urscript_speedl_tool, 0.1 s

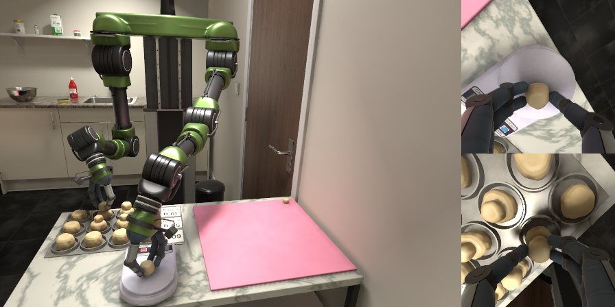R -425 509 902, 0 100 0, -84 0 54, 25, tips 0 -21 145, 12 21 147, -12 22 146. L -185 491 583, 0 100 0, -46 1 -89, 27, tips 0 23 145, 12 -22 146, -12 -22 146. Base. Camera 563, 1 32 95, 100 -4 0

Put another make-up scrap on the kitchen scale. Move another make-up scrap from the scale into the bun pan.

speedl(in_tool([0.000, 0.000, 0.000, 0.00, 0.00, 0.00]), a=5) # right
rq_move(208) # right
set_thumb([0.000, 0.000, 0.000]) # right
set_index([0.000, 0.000, 0.000]) # right
set_middle([0.000, 0.000, 0.000]) # right
speedl(in_tool([0.000, 0.000, 0.000, 0.00, 0.00, 0.00]), a=5) # left
rq_move(203) # left
set_thumb([0.000, 0.000, 0.000]) # left
set_index([0.000, 0.000, 0.000]) # left
set_middle([0.000, 0.000, 0.000]) # left
set_base([0.000, 0.000, 0.00])
